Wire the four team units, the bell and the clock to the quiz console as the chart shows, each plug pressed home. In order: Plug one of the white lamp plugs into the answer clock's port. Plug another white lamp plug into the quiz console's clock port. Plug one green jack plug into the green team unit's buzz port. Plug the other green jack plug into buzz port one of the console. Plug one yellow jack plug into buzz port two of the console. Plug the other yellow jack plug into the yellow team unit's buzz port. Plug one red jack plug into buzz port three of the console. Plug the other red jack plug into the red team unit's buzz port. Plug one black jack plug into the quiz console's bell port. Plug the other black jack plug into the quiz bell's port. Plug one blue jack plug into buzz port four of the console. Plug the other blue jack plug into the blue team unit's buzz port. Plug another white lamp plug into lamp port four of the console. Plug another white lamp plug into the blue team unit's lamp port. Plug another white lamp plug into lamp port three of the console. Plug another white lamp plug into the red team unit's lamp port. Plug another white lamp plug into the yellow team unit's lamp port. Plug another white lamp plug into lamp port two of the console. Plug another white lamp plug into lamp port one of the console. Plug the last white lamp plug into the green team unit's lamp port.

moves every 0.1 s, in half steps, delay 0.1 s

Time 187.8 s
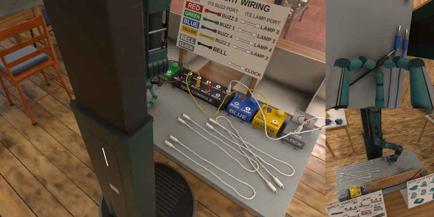C545 R481694440501586448414474456023t500481636i517510636m483510636e495612409

hold
R500502500
hold
R500500500
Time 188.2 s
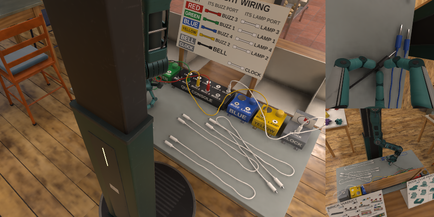C545 R481696439501586449414474456023t500481636i517510636m483510636e495612410

Rm500500501
Rt500502500i498499500m502499500
Rt500504500i496498500m504498500
R500502500t500504500
Rt500504500i496497500m504498500
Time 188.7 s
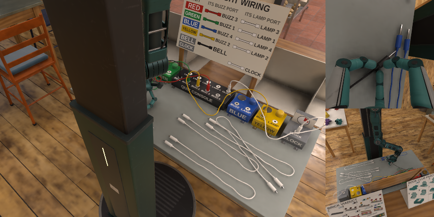C545 R481696439501586448414474456018t500483636i515509636m485509636e495612410

R500502500t500504500i499500500m504498500
Rt500504500m504498500
Rt500504500m504498500
Rt500499500m504498500
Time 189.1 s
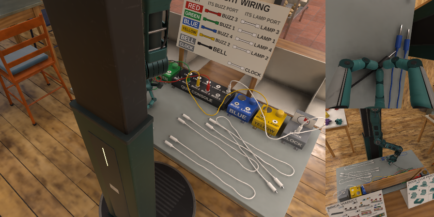C545 R481696439501586448414474456011t500487637i515508636m489506636e494612410

Rt500500499m501500500
Rt500503497i495497497m504498496
hold
Rm504498497
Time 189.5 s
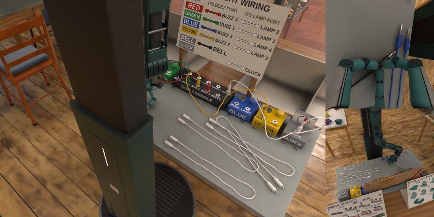C545 R481696439501586448414474456010t500487636i514508635m490506636e494612410

Ri498499500
hold
Ri500500501
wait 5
R500500498
R500496498
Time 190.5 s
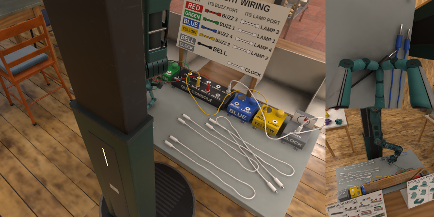C545 R481696439501586448414474456008t500488636i512507634m491505636e494612410

R500488500t500503498m503497497
R500476500t500504497i499499500m504496497
R500468500t500504497i497499499m505496496
R500476500t500504498i495497497
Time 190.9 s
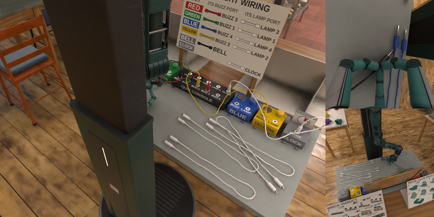C545 R481692439501586449414474456007t500489635i512507635m491505636e495612409

Rt500505498m507496496
Ri495497497m507496495
Rt500506497i496497498m508495494
Rt500507496i496498498m509495493
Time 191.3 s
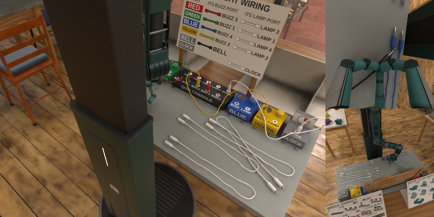C545 R481690439501586449414474456003t500489636i507504632m491505636e496612407

Ri496498498m510494493
Rt500508495i496497497m511494492
Rt500509495i495497497m512493491
R495490525508500501500t500509494i494497496m513493490
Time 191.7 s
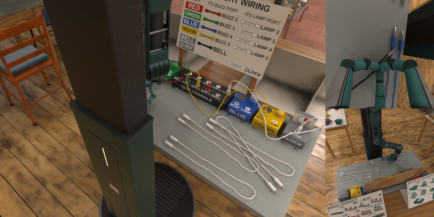C545 R481690439501586448414474456001t500490636i506504632m491505636e496612407

R487476564523498503500
R480464592533496504500t500511492i493496494m514492488
R477460598537494503500i492495494m515491487
R477460596537494503500
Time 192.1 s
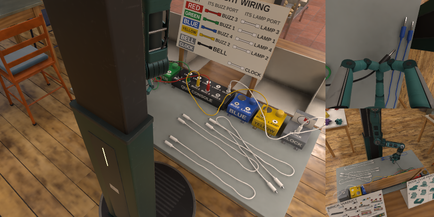C545 R478685453500593463415480451001t500490636i506503632m492505637e495612409

R477462594537494505500t500512491i491495493m516491486
R479464594539494505500t500513491i490494492m517490485
R481468594539494505500
R480470592539494503500t500514490i489494491m518489484
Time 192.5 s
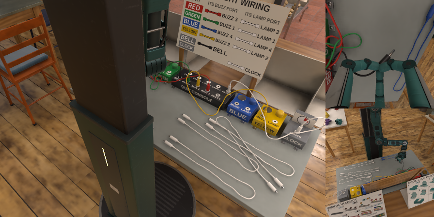C545 R473678474498599490418492443000t500490637i505503633m492505637e493612412

R482474591537494503500
R480474592537494505500
R484474589537494507500t500515488i488493489m520489482
R482472587539494507500t500516487i487492487m521488480
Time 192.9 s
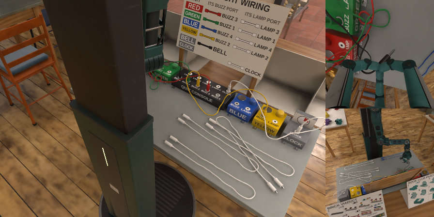C545 R469672494495599516421505439000t500491637i505503633m492505637e491612416

R484472585539494505500t500517487i486492487m522488479
R482470585539494505500t500517486i486492486
R482468587537492507500t500518486i485491486m523487478
R484466587537492507500t500518485i484491485m523487477
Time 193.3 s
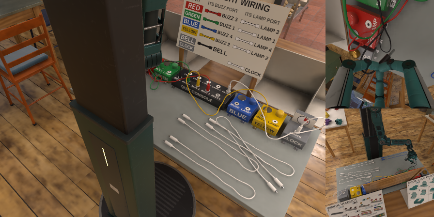C545 R465666512489590541423519439000t500491637i505503633m492505637e489611419

R486462589539492507500
R484462589537492507500t500519484i483490483m524486475
R484462591536490509500
R488496574527492506500
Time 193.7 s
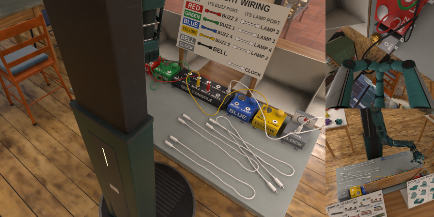C545 R462658532482576562426531441000t500491637i505503634m492505638e487610425

R493550549515496504500
R495568523
R499548506
R502522500
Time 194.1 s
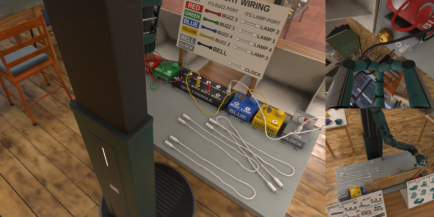C545 R460665541478569568427534441000t500491637i505503634m492505638e484607434

R502508498t500516487i487492487m521488480
Rt500515489i488493490m519489483
hold
R500502500i488493489
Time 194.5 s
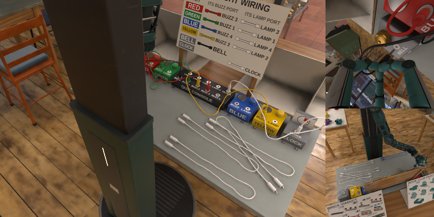C545 R460667541478569569426534442000t500491637i505503634m492505638e484606436

hold
hold
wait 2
R500500500
R500504500
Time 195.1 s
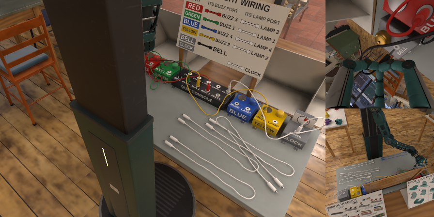C545 R460667541478569569426534442000t500491638i505503634m492505638e484606436

R500510500500502500500
R500512500
R500512500
R500512500
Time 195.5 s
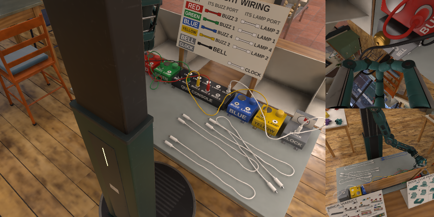C545 R460669541478569569426534442000t500491638i505503634m492505638e483606437

R502510498
R501510496
R503510494
R501510492
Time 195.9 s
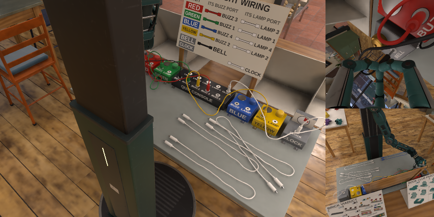C545 R460671541478569569426534442000t500491638i505503634m492505638e483606438

R503510492
R501510496
R502514498t500517487i486492487m521488480
R500516498498500500500t500518485i484491484m523487477
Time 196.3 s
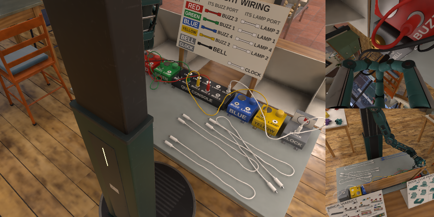C545 R460673540478569569426534443000t500491638i505503634m492505638e482605438

R502520498t500520483i483490482m525486474
R500516500i482490481
R501518496
R501522496
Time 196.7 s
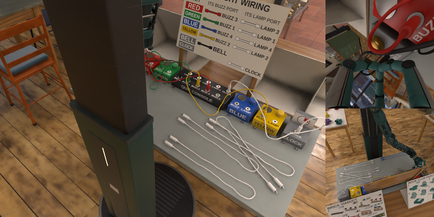C545 R460674540478569569426534443000t500491637i505503634m492505638e482605439

R501526496
R501528496
R501532496
R502526498
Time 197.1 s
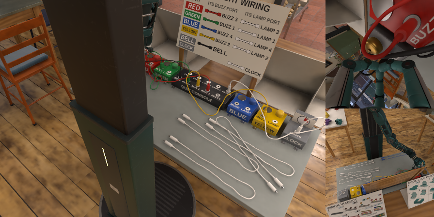C545 R460677540478568569426534443000t500491637i505503634m492505638e481604441

R501518496
hold
hold
R500506498498500498500t500518485i484491484m523487476
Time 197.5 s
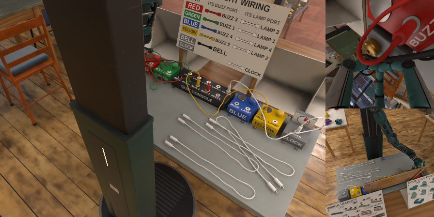C545 R460678540478568570426534443000t500491637i505503634m492505638e480603443

R498498500500500500500t500508491i493496492m513493486
R496494501t500495497i506504500m498501496
R498492498t500490500i512507503m491505499
R502482488t500489501m490506500
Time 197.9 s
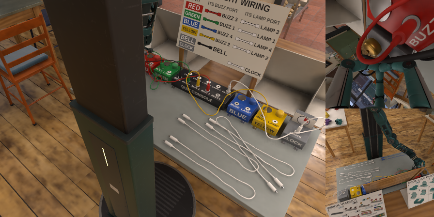C545 R460677540478569569426534443003t500489635i507504633m491505635e481604442

R510474470
R514462458t500497500m497502501
R513458446500498498500
R498474426490496487500t500501500
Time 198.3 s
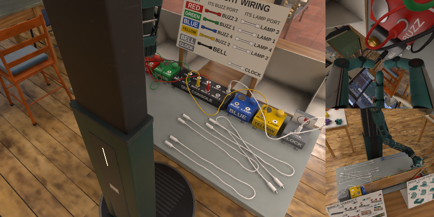C545 R462671534478569569426534443024t500479637i517510637m482510637e485608431

R481498408481492478500t500501500
R478514398476490473500
R485522395472488474500
R496524396470488476500
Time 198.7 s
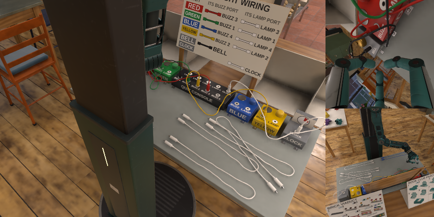C545 R459671514486580559435537434023t500480637i517510637m483510637e490612417

R504528396469488478500
R508528398469490478500
R506526400469490478500
R505522402469488480500
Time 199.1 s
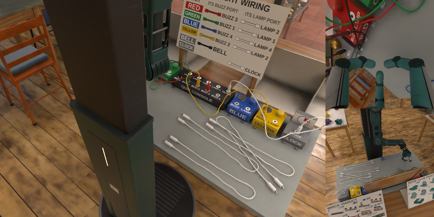C545 R461677492496592539446531422023t500480637i517510637m483510637e495612408

R505520402467486480500
R507518402467486480500
R507514404467486480500
R507512406467488480500
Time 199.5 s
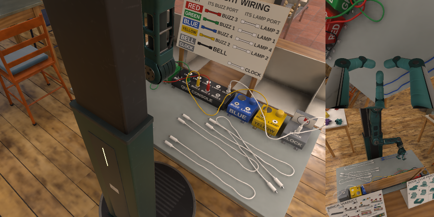C545 R462680471507598518458520412023t500480637i517510637m483510637e500612404

R507512406467488480500
R511512408467488480500
R513512407467486480500
R511512408465486483500
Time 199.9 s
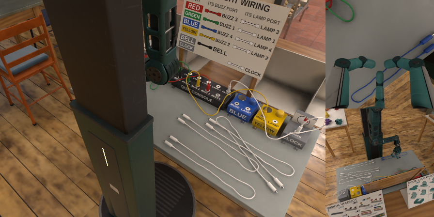C545 R465683451520598497468504405023t500480637i517510637m483510637e503612403

R512510410465488483500
R512508410465488483500
R512506412467488482500
R510504426472490486500
